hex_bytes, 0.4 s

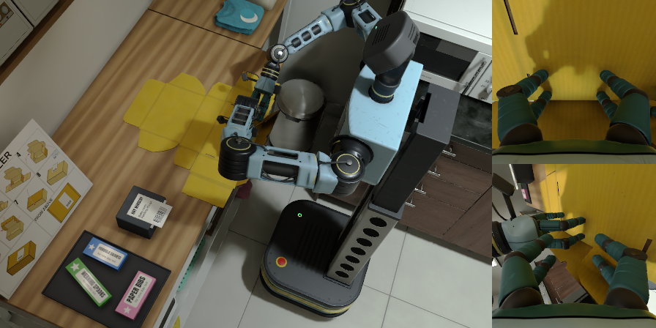R 147 1448 1077, -29 58 -76, 21 82 54, 58, tips 19 -37 131, 19 37 131, -19 37 131, -19 -38 131. L 103 1503 984, 0 100 0, 36 0 93, 72, tips 18 44 131, 19 -44 131, -19 -44 131, -19 45 131. Base. Camera 1520, 7 85 52, 100 -8 0

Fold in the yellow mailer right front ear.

91F8AF70F8008008007B28008008008008008008008008008008008008008008008008008005848008008008007FF80D8008008008007F380A800800800
